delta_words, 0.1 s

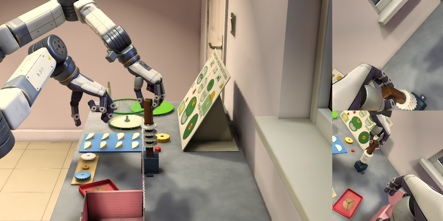R -198 469 1239, 0 100 0, 89 0 45, 58, tips 15 10 124, 24 83 126, 7 83 125, -10 40 66, -21 39 59. L -53 508 1468, 0 100 0, -97 0 25, 18, tips 15 -30 124, 24 -62 125, 6 -63 125, -10 -43 56, -22 -41 51. Base. Camera 736, 0 34 94, 100 0 0

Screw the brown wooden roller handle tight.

R right 0 open 1t500500500i500500500m500500500r500500500l500500500 L right 1 cw 22 close 15t502479493i498511496m500510496r500500500l501500501
